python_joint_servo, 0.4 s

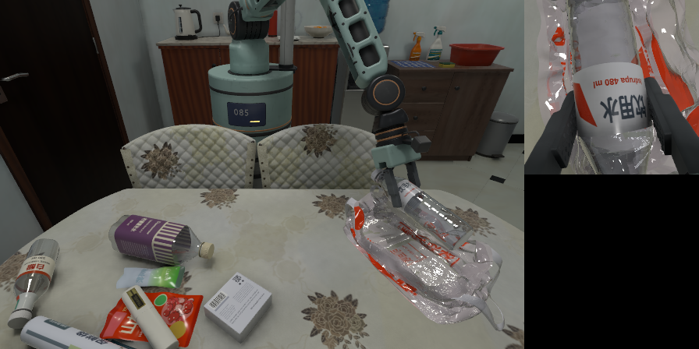R joints -28 62 10 81 118 -8 57, 666 418 142, 46 29 -84, 53 -85 1, 51. Torso joints 246. Camera 1172 158 507, -85 -9 -52, -9 100 -1
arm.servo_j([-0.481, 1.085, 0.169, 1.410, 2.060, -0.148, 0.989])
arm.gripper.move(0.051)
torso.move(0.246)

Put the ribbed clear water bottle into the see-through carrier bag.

arm.servo_j([-0.619, 1.238, -0.057, 1.293, 2.079, 0.023, 1.130])
arm.gripper.move(0.047)
